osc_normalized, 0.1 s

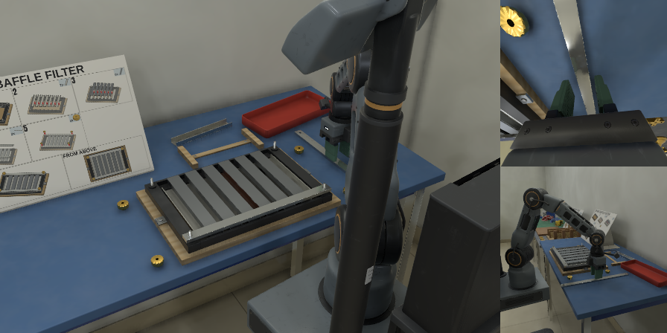R 387 -246 19, 0 0 -100, -9 -100 0, 36. Base. Camera -434 637 766, 67 -49 -56, -58 -81 1

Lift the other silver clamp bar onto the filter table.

[-0.012, 0.044, 0.117, -0.001, -0.001, 0.056, 0.26, 0.000, 0.000, 0.000]
